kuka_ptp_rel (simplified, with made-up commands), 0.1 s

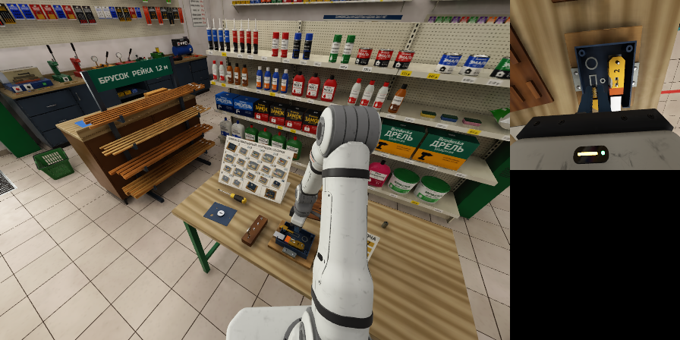R joints 8 37 124 -1 19 116, 482 -57 89, 0 0 -100, -84 54 0, 9. Torso joints 602. Base. Camera 9 148 824, 77 -2 -64, -3 -100 0

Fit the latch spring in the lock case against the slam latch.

PTP_REL {A1 -0.01, A2 0.36, A3 -0.15, A4 -0.02, A5 -0.20, A6 0.04}
GRIP(6.7)
